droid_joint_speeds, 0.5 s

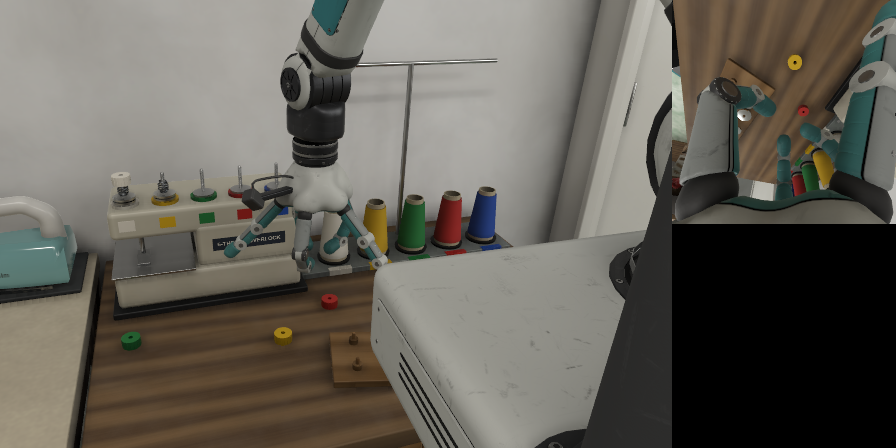R joints -21 33 115 0 32 51, 503 175 139, 1 0 -100, 87 -50 0, 40, tips 0 -28 132, 112 -36 130, 17 23 133, -16 22 133, -112 -37 129. Torso joints 748. Base. Camera -156 340 524, 86 -26 -44, -28 -96 2

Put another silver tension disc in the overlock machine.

[0.33, 0.05, 0.38, 0.00, -0.42, -0.06, 0.75, 0.000, 0.000, 0.000, 0.000, 0.000, 0.000, 0.000, 0.000, 0.000, 0.000, 0.000, 0.000, 0.000, 0.000, 0.000, 0.000, 0.000, 0.000, 0.000]
